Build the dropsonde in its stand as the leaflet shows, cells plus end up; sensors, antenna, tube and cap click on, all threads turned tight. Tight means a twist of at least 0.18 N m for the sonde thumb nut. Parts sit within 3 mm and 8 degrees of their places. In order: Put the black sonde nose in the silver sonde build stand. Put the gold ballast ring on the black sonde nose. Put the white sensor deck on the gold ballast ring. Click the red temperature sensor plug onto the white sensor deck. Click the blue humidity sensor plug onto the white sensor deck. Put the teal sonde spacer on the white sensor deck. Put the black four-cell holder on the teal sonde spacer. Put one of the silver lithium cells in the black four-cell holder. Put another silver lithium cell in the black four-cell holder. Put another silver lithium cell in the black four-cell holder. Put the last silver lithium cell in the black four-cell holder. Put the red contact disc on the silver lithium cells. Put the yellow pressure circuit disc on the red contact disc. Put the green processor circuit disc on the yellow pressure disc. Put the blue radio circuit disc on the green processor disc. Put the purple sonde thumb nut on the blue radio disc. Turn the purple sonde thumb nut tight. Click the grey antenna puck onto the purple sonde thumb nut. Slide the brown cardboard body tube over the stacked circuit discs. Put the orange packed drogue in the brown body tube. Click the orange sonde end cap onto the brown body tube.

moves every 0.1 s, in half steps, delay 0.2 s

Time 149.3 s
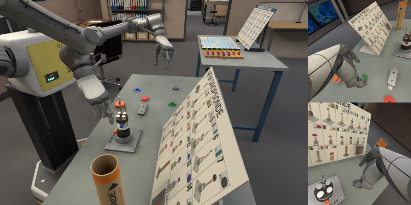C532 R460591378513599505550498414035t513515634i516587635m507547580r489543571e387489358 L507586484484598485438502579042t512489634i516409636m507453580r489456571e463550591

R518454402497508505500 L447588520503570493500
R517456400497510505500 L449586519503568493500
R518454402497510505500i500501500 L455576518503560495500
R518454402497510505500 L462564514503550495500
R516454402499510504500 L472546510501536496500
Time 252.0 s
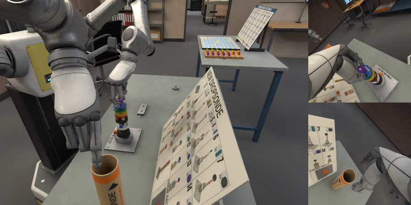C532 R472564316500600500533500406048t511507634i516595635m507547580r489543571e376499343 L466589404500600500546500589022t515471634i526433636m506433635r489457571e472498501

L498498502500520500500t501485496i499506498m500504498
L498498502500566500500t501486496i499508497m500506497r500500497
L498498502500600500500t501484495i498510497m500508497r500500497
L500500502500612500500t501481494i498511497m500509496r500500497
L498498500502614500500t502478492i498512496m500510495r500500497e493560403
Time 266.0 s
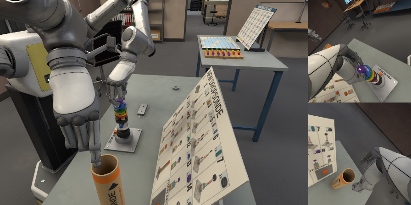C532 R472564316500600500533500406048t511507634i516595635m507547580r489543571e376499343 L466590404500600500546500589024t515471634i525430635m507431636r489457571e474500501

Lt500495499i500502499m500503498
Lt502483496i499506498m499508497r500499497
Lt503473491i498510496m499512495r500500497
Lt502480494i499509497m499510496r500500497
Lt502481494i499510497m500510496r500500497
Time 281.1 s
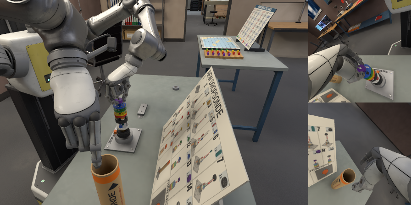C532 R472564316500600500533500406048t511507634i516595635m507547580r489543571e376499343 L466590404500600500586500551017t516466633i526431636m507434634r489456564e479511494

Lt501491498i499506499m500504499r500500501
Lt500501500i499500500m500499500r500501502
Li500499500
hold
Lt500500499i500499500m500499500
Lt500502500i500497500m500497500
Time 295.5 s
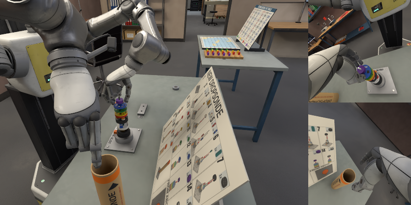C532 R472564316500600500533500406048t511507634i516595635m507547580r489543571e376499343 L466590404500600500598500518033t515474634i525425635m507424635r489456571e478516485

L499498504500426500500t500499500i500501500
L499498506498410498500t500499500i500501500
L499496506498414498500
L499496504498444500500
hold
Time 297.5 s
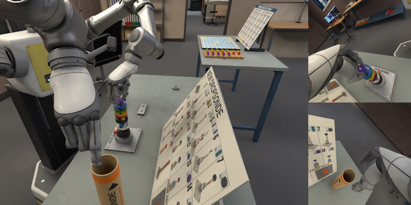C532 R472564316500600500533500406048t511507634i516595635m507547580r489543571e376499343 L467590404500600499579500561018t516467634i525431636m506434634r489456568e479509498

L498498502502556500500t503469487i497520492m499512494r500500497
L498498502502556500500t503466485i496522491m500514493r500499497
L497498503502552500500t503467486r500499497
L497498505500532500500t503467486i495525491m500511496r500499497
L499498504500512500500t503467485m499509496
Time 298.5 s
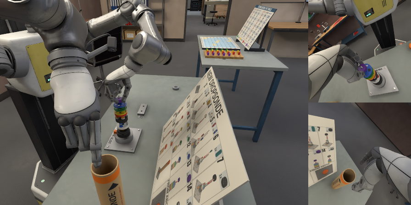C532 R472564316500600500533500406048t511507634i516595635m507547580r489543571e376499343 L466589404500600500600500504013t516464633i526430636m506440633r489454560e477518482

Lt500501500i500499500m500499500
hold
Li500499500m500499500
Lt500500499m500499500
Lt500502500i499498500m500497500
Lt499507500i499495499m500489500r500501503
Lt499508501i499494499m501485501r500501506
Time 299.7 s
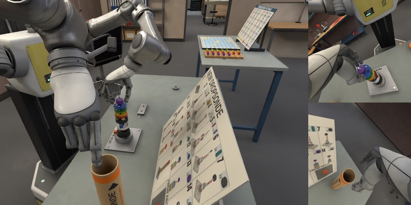C532 R472564316500600500533500406048t511507634i516595635m507547580r489543571e376499343 L466589404500600500600500504035t515474634i525423636m507422635r489456568e477518482

hold
L499500504t501497500i500504500m500503500
Lt501495500i500505500m500505500
L499500504502500500500i500505500m500505500
Lt501496500i500506500m500505500
Lt501496500i500506500m500505500
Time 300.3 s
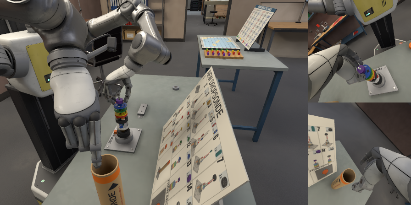C532 R472564316500600500533500406048t511507634i516595635m507547580r489543571e376499343 L466590404500600500600500504027t515471634i525428636m507427635r489456571e477518483

Lt500501500i500501500m500505500
Lt501492498i500505498m500504498
Lt503475492i498512496m499510495r500500497
Lt505462484i497518493m499516492
L498498502498502500500t503470488i498515495m499512494r500500497
L497498503498514500500t503470488i498517494m500513494r500500497
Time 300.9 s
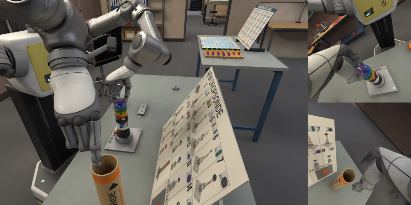C532 R472564316500600500533500406048t511507634i516595635m507547580r489543571e376499343 L466590404500600501600500504019t515468634i526432635m507433635r489456571e477518482

L498498502500526500500t503471489r500500497
L498498502500530500500t503471489r500500497
L498498502500532500500t503467486i496519493m499515493r500499497
L499498504500532500500t504463483i496521492m499516492r500499497
L499498504500532500500t505460480i496524490m499517491r500499497
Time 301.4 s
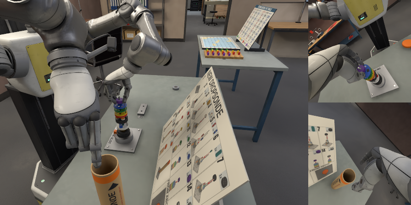C532 R472564316500600500533500406048t511507634i516595635m507547580r489543571e376499343 L466590404500600500599500489017t516467634i526432636m507434635r489456565e476520478

L499498504500524498500t505460480
L498498502500516498500t504461481r500499498
L499496504502514500500t504462481m501518491
L499496504502514500500t504462481r500498499e488504480
L498498502500512498500t504462481
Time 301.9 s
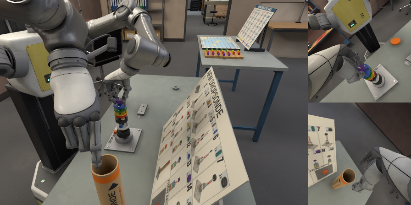C532 R472564316500600500533500406048t511507634i516595635m507547580r489543571e376499343 L466590404500600500594500466015t516465633i527432636m505434634r489455561e473522473

L497498505500512498500t504462481i494524490
Lt504462481m499517492
Lt504461481
Lt504461481
Lt504461482i495525490
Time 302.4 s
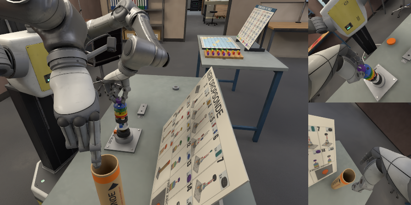C532 R472564316500600500533500406048t511507634i516595635m507547580r489543571e376499343 L466590404500600500591500458016t516465633i527432636m507434634r489453560e472521470

L499498504500504500500t504462482
L499498504500514500500t504462481
L499498504500526500500t504462481i493525489
L499498504500530500500t504462481
L499498504500528500500t505461481
L499498504500520498500t504462481
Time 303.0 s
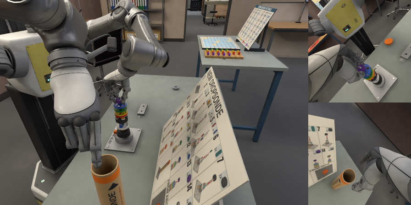C532 R472564316500600500533500406048t511507634i516595635m507547580r489543571e376499343 L466590404500600500587500451016t516465633i527432636m507434634r489453560e471522468

Lt504462481m500516492
Lt504462481i498529488m500511494
Lt504462482m499510495
Lt502470488i499522492m500508496
Lt501490497i499508498m500503499
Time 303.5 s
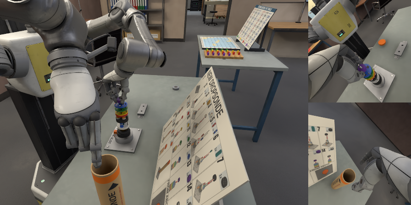C532 R472564316500600500533500406048t511507634i516595635m507547580r489543571e376499343 L466590404501600501579500439014t516465633i524430636m506438633r489453560e469522466

Lt500501500i499500500m501500500
Li499499500m500499500
Lt500500499i499499500
Lt500500499i499499500m500498500
Lt500502500i498498500m500496500
Lt499507500i499494499m500489500r500502503
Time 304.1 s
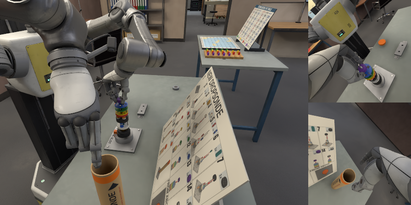C532 R472564316500600500533500406048t511507634i516595635m507547580r489543571e376499343 L466590404501600501579500439019t516467633i524427636m506437634r489453560e469522466

Lt499507501i501494499m500487501r500503507
Lt499504501i502498499m501490501r500503507
Li502502500m501497501r500501506
Li501503500r500500504
Lr500500503
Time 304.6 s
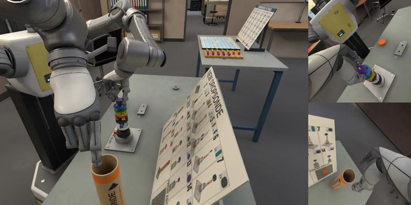C532 R472564316500600500533500406048t511507634i516595635m507547580r489543571e376499343 L466590404501600501579500439035t515474634i525422635m507423635r489456567e469522466

hold
hold
L499478506r500500501
L502462510498498500500t500502500i500498500m500498500
L509468525498494500500t499506500i500495500m500495500
L519484541500490500500t499509500i500491500m500492500
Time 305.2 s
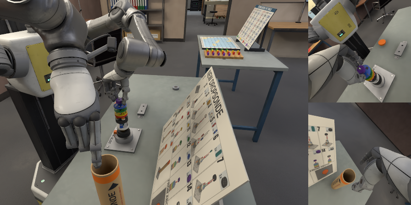C532 R472564316500600500533500406048t511507634i516595635m507547580r489543571e376499343 L466588404501600501579500439033t515474634i525424635m507424635r489456571e469521466

L534502562500486500500t498510500i500490500m500490500
L546518580500482500500t499508500e538492572
L551526593500478502500i500496500e540496581
L552526597500476502500
L552526597500478500500
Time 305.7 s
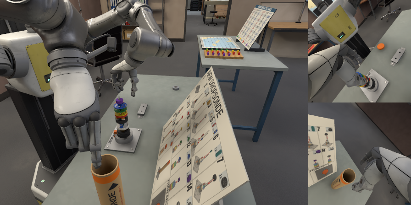C532 R472564316500600500533500406048t511507634i516595635m507547580r489543571e376499343 L474586416501600500585499448055t513485634i525413635m507413635r489456572e475516480

L554526597500478500500
L554526597500476500500
L554528599502476500500e520514582
L554528599502478500500e515514577
L552528597500478500500e511516578
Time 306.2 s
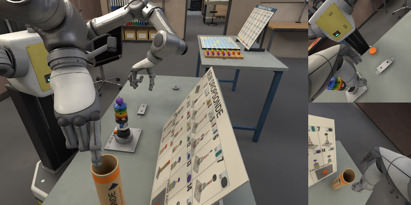C532 R472564316500600500533500406048t511507634i516595635m507547580r489543571e376499343 L488594442500600499595499468058t512487634i525412635m507412635r489456572e484517506

L552526597500476500500e507516572
L554526597500476500500
L553526595500478500500e507534570
L552528597502478500500e505542571
L553528595502476500500
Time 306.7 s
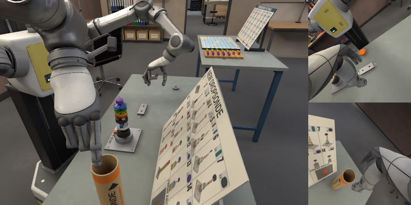C532 R472564316500600500533500406048t511507634i516595635m507547580r489543571e376499343 L503602468500600500599500490058t512487634i525412635m507412635r489456572e487520529

L553528595500476500500
L551526595500478500500
L551526595502478498500
L553526595502478498500
L551528593500478500500
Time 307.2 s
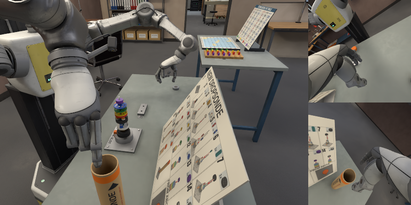C532 R472564316500600500533500406048t511507634i516595635m507547580r489543571e376499343 L518610495499600500599501512058t512487634i525412635m507412635r489456572e486529547

L548526590500478498500
L544524582502480498500
L534516562502484500500
L523512542502490500500
L510504518502496498500
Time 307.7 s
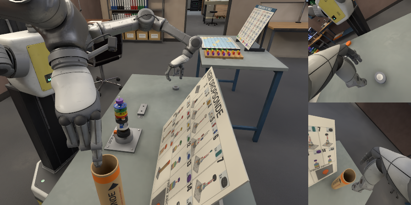C532 R472564316500600500533500406048t511507634i516595635m507547580r489543571e376499343 L533617519500600499595500532058t512487634i525412635m507412635r489456572e485539556

L501500504
hold
hold
hold
hold
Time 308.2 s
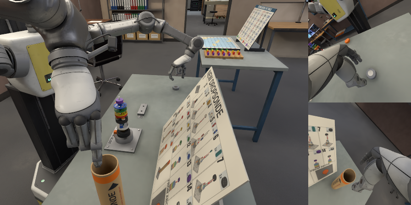C532 R472564316500600500533500406048t511507634i516595635m507547580r489543571e376499343 L536619525500600500593500537058t512487634i525412635m507412635r489456572e486542557

L497496497
hold
L497498497
hold
hold
hold
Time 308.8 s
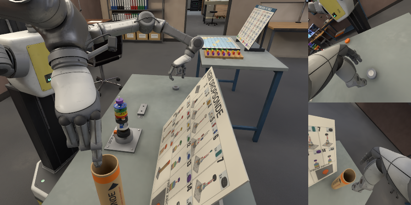C532 R472564316500600500533500406048t511507634i516595635m507547580r489543571e376499343 L536619525500600500593500536058t512487634i525412635m507412635r489456572e486542556

L495514505
L491532508500498500500
L492548510
L492554510t500497500i500502500m500501500
L493548508t500495500
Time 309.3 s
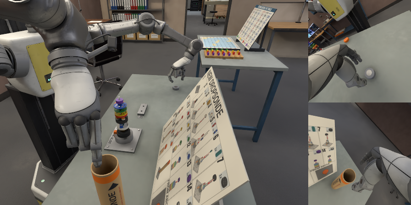C532 R472564316500600500533500406048t511507634i516595635m507547580r489543571e376499343 L535624526500600500593500537058t512487634i525412635m507412635r489456572e486543557

L495538503t501490499i500504500m499504500r500500497
L496532501t500498500i500502500m500502500r500501500
L498528500t500497500i500505500m500505500r500500501
L498516500t500497500i500505500m500505500
L498504500i500505500
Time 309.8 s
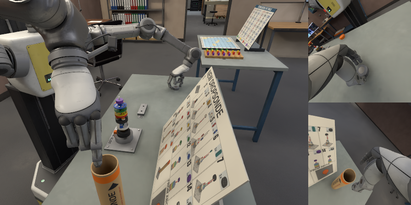C532 R472564316500600500533500406048t511507634i516595635m507547580r489543571e376499343 L535636527500600500593500537049t514480634i525415635m507415635r489457571e487550556

Lt501496500i500505500m500504500
Lt501497500i500505500m500504500
Lt500501500i500505500m500504500
Lt500496499i500502499m500501499r500500499
Lt501487498i499505499m500504499r500500497
Lt502478495i499508498m500507498
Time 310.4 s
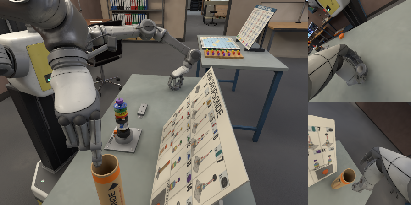C532 R472564316500600500533500406048t511507634i516595635m507547580r489543571e376499343 L535638527500600500593500537040t514478634i526422636m507422635r489456572e487552556

Lt502478495i499510498m500509498r500500497
Lt502479495i499512498m499511497r500500497
Lt501480495r500500497
Lt501480495r500500497
L496496501t501479495m500510497r500500497
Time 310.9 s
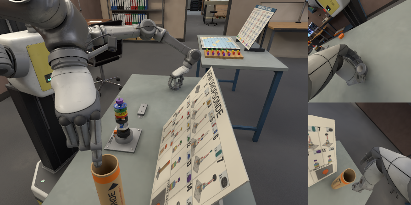C532 R472564316500600500533500406048t511507634i516595635m507547580r489543571e376499343 L535638527500600500593500537037t514475634i526422635m507422635r489456568e487552556

L496478499t501479494r500499497
L495456497t501479494r500499497
L488440482t501479494
L478436464t501479495r500499498
L464438438t501479495
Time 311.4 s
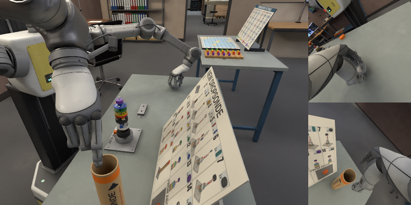C532 R472564316500600500533500406048t511507634i516595635m507547580r489543571e376499343 L535633527500600500593500537036t514475634i526423636m507422635r489455563e486549557

L453442416t501479495r500499499
L447444405t501479494r499499499e499458484
L444442402t501479494e501460477
L442442400t501479494e502464473
L442442400t501479495e503468469
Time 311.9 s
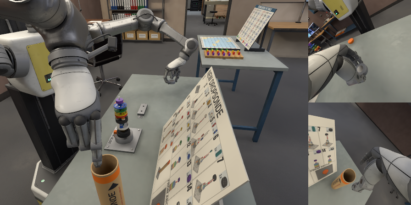C532 R472564316500600500533500406048t511507634i516595635m507547580r489543571e376499343 L525618509501600501593499537036t514475634i526423636m507422635r489454561e484536558

L443444400t501479495e506472462
L443444398t501479495e507472456
L443446398t501479495e507474449
L443450398t501479495e508476443
L441454398t501479494
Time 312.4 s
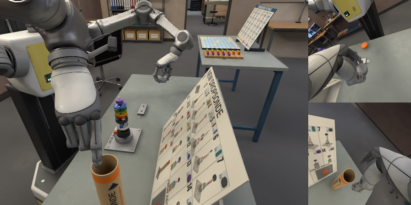C532 R472564316500600500533500406048t511507634i516595635m507547580r489543571e376499343 L510603482501600501593499537036t514475634i526423636m507422635r488454560e484526550

L441456396t501479494
L440458394t501479495
L439462397t501479495
L438464395t501479495e501482418
L440468394t501479495e495482413
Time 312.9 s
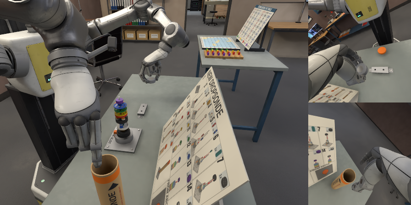C532 R472564316500600500533500406048t511507634i516595635m507547580r489543571e376499343 L494590454501600501593499537036t514475634i526423636m507422635r488454560e485519534

L440468394t501479495
L440468394t501479494
L443470396t501479494
L444472402t501479495
L452480418t501479495
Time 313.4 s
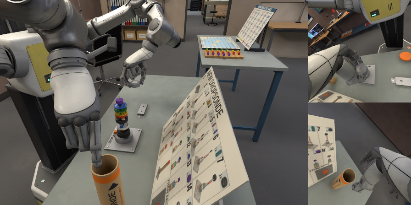C532 R472564316500600500533500406048t511507634i516595635m507547580r489543571e376499343 L478582425500600501593499537036t514475634i526423636m507422635r488454560e484514511

L464490438t501479495
L480508463t501479495
L490522484498498500500t501479495
L495518497t501479494
Lt501479494
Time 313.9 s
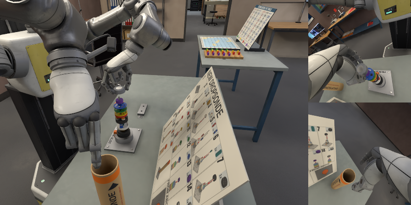C532 R472564316500600500533500406048t511507634i516595635m507547580r489543571e376499343 L467578404500600501593499537036t514475634i526423636m507422635r488454560e480514493

L498498502t501479495
Lt501479495
Lt501479495
Lt501479495
L499498504t501479495
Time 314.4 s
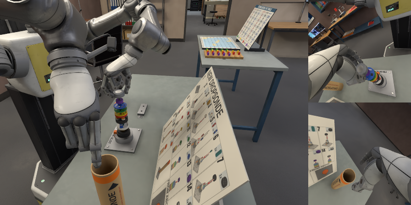C532 R472564316500600500533500406048t511507634i516595635m507547580r489543571e376499343 L467581403500600501593500538036t514475634i526423636m507422635r488454560e480515493

L499498506t501479495
L499498506t501479494
Lt500479494e499498494
Lt500479495
Lt500479495
L499502504t500479495
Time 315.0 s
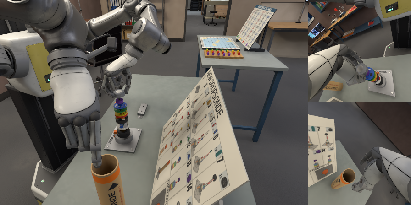C532 R472564316500600500533500406048t511507634i516595635m507547580r489543571e376499343 L467581404500600500593500538036t514475634i526423636m507422635r488454560e480515493

L498504502502500500500t500479495
L497506503504500501500t500479494
L497506503t500479494
L498504502500500500500t500479495
L498504502t500479495
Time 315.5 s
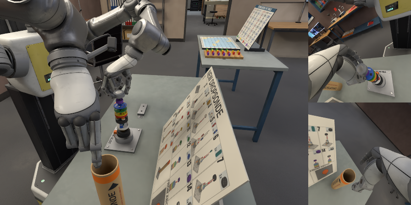C532 R472564316500600500533500406048t511507634i516595635m507547580r489543571e376499343 L467582404500600502593500538036t514475634i526423636m507422635r488454560e480515492

L499504504t500479495
L499504504t500479495i498511497
L498502502t500479495
L498502502t500479494
L498502502t500479494m500509497
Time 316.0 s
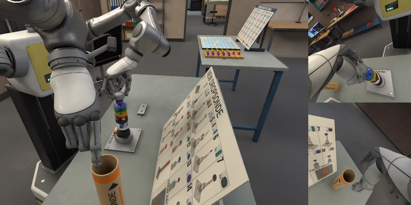C532 R472564316500600500533500406048t511507634i516595635m507547580r489543571e376499343 L466584404500600502593499538036t514475634i526423636m507422635r488454560e480516492

Lt500479495
Lt500479495
Lt500479495
Lt500479495
Lt501473492i498514497m500512496
Lt502467489i498517496m500515495
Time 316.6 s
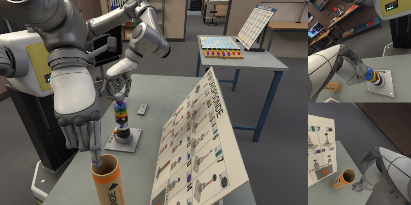C532 R472564316500600500533500406048t511507634i516595635m507547580r489543571e376499343 L466584404500600502593500538036t514475634i525423635m507423635r488454560e480516492

L499500504t502467489
L499506504t502466489i498518496m499516495
L499510504t502467489i498518495
L500516502t502467489
L500520502t502466488
L501524504t502466489
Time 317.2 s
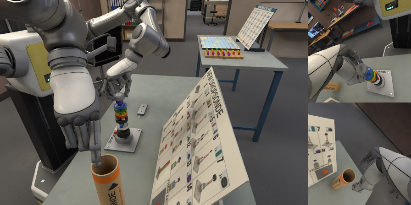C532 R472564316500600500533500406048t511507634i516595635m507547580r489543571e376498343 L466585404500600502593500538036t514475634i525423635m507423635r488454560e480516492

L501528504t503466489
Lt503466489i498517496
Lt504466489
Lt504466488
Lt504466488
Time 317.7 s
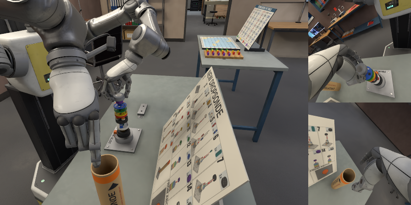C532 R472564316501600500533500406048t511507634i516595635m507547580r489543571e376499343 L466586404499600501593500538035t514475634i526424635m506423634r488454560e481517492

Lt504466489
Rt500497500i502504501m499500507 Lt504466489
Rt499492500i505510501m498508529 Lt504466489
Rt498487500i506513500m499536549 Lt504466489
Rt498486499i507511499m500552545 Lt504466489
Ri505506499m500548523 Lt504466489
Ri503503499m502530504 Lt504466489
